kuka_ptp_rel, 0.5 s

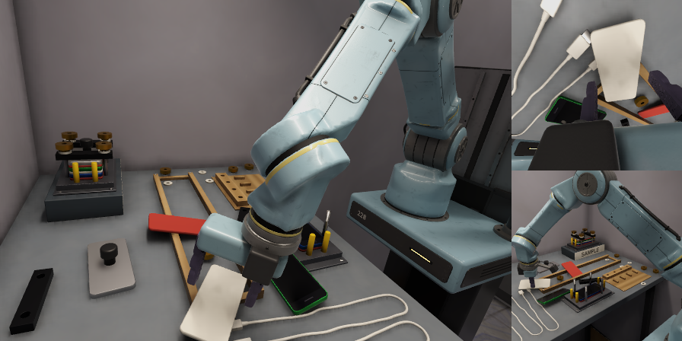R joints -19 47 5 88 -32 48 -32, 627 195 39, 15 -11 -98, 81 -56 19, 67. Torso joints 516. Camera 769 461 318, -42 -84 -34, -91 41 11

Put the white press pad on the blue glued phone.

PTP_REL {A1 0.61, A2 1.94, A3 -0.17, A4 -0.69, A5 0.06, A6 -1.62, A7 0.22}
